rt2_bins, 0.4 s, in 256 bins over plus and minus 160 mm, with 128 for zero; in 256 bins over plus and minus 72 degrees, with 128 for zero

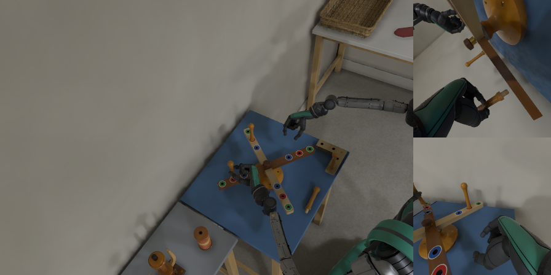R 663 -35 95, -17 63 -76, 97 25 -1, 21, tips 15 22 124, 15 73 126, 6 43 74, -10 40 66, -21 39 59. L 675 297 167, 91 42 -4, -42 91 -3, 3, tips 16 -34 124, 16 -59 126, 7 -45 63, -10 -42 56, -22 -42 51. Base. Camera 62 711 1401, 53 -29 -80, -63 -76 -15

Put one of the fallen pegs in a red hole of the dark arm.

0 128 128 128 128 128 128 201 128 128 128 128 128 128 128 128 128 128 128 128 128 128 128 129 129 117 129 126 128 255 128 128 128 128 128 128 128 128 128 128 128 128 128 128 128 128 128 128
